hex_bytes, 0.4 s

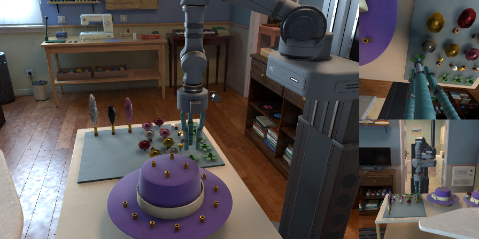R 42 501 912, 0 100 0, -92 0 39, 29. Camera 1336, 0 41 91, 100 0 0

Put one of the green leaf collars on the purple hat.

7F47EA96680F7DC801C5D
